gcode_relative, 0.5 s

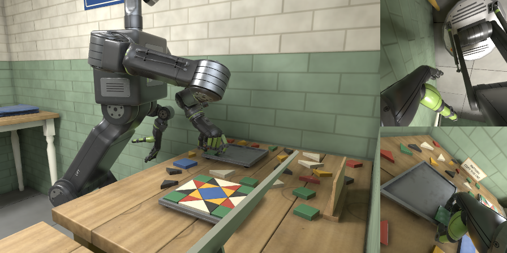R 318 -18 837, 0 0 -100, 94 -34 0, 26, tips 16 18 107, 17 74 109, 6 45 63, -10 43 56, -22 42 51. L -63 193 755, -86 -22 -46, -39 -32 87, 96, tips 15 12 123, 21 -106 124, 4 -106 125, -13 -107 122, -28 -104 102. Base. Camera 478 -936 1135, -25 95 -21, 97 26 0

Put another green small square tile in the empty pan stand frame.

T1 G91 G1 X9.7 Y-10.7 Z29.8 A0.0 B0.0 C-1.2 S48.6
T1 M100 (thumb) 0.8 -14.3 17.7
T1 M100 (index) -1.2 17.1 16.6
T1 M100 (middle) 0.0 -1.4 9.9
T1 M100 (ring) 0.2 -2.8 8.6
T1 M100 (little) -0.2 -1.5 4.7
